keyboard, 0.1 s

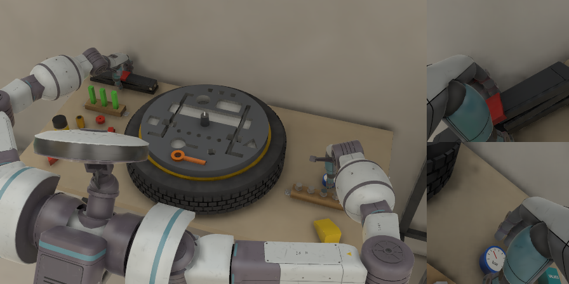R 405 1318 1191, 0 100 1, 19 -1 98, 65, tips 21 15 153, 30 101 155, 6 100 154. L -376 1321 1747, 8 97 23, -32 24 -92, 68, tips 21 -14 153, 30 -102 155, 6 -102 155. Base. Camera 1359, 0 70 72, 100 0 0

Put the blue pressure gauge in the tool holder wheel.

R> f2
